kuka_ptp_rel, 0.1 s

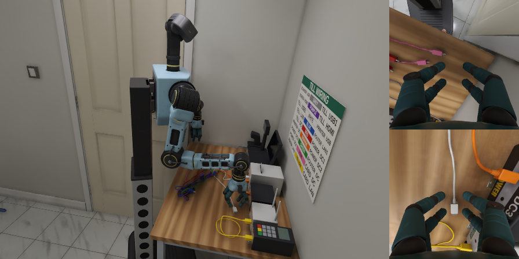R joints -14 -9 21 115 -3 -99 -15, 308 -324 35, -1 0 -100, 99 -14 -1, 30, tips 18 -23 131, 19 23 131, -19 23 131, -19 -23 131. L joints -31 31 -9 139 21 -100 -61, 244 234 98, 0 0 -100, 0 100 0, 31, tips 18 23 131, 19 -24 131, -19 -23 131, -19 23 131. Torso joints 869. Base. Camera -114 -1136 798, 22 88 -41, 97 -22 6

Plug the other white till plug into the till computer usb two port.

R: PTP_REL {A1 0.04, A2 -0.04, A3 -0.04, A4 -0.39, A5 -0.06, A6 0.36, A7 0.04}
R: GRIP(30.1)
L: GRIP(30.4)
